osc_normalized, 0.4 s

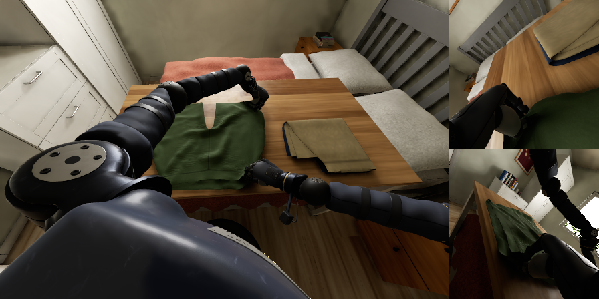R 341 68 26, 5 39 -92, 10 91 39, 0, tips 16 41 126, 22 52 126, 8 52 126, -12 47 121, -28 49 109. L 709 199 17, 0 0 -100, -76 65 0, 0, tips 16 -31 124, 21 -47 124, 2 -47 125, -13 -47 121, -28 -49 109. Base. Head 31 57. Camera 109 36 557, 46 28 -84, 52 -85 0

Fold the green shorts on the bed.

[-0.001, 0.007, 0.026, -0.018, 0.003, 0.012, 1.00, 0.000, 0.000, 0.000, 0.000, 0.000, 0.000, 0.000, 0.000, 0.000, 0.000, 0.000, 0.000, 0.000, 0.000, 0.000, -0.012, 0.014, 0.053, 0.000, 0.000, 0.000, 1.00, 0.000, -0.011, -0.001, 0.000, 0.000, 0.000, 0.000, 0.000, 0.000, 0.000, 0.000, 0.000, 0.000, 0.000, 0.000, 0.000, 0.000, 0.000, 0.000, 0.000]
